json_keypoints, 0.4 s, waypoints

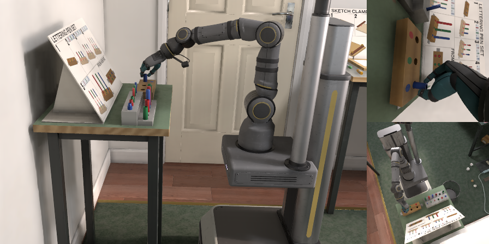R 488 -141 58, 37 -46 -81, 82 56 6, 9, tips 12 24 105, 13 55 105, 5 37 56. Base. Camera 371 1404 472, -2 -93 -37, -100 1 4
{"arm": {"points": [443.9, -85.5, 154.8, 476.5, -148.9, 57.1, 500.4, -132.5, 58.8], "thumb": [12.5, 24.3, 104.6], "index": [13.3, 54.9, 105.4], "middle": [5.0, 37.1, 55.5]}, "base": [0.0, 0.0, 0.000]}

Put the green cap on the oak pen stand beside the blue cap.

{"arm": {"points": [443.4, -83.7, 162.3, 474.4, -148.2, 64.5, 501.7, -129.5, 66.5], "thumb": [12.6, 21.9, 104.6], "index": [12.3, 57.1, 105.4], "middle": [5.1, 38.2, 60.0]}}
